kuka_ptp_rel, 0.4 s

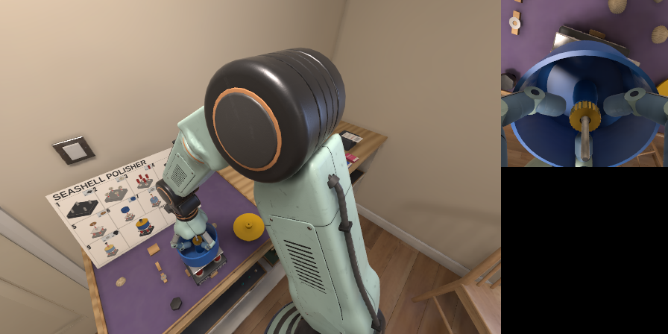R joints -12 14 122 -2 39 114, 381 79 998, -1 0 -100, -19 -98 0, 40, tips 0 -28 132, 24 15 133, -24 13 133. Torso joints 308. Base. Camera 34 154 1571, 58 -50 -64, -65 -76 0

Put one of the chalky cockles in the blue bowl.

PTP_REL {A1 -0.03, A2 -1.58, A3 -0.58, A4 0.07, A5 2.15, A6 -0.06}
GRIP(39.5)
SET_middle({middle_x -0.2, middle_y 1.0, middle_z -0.1})
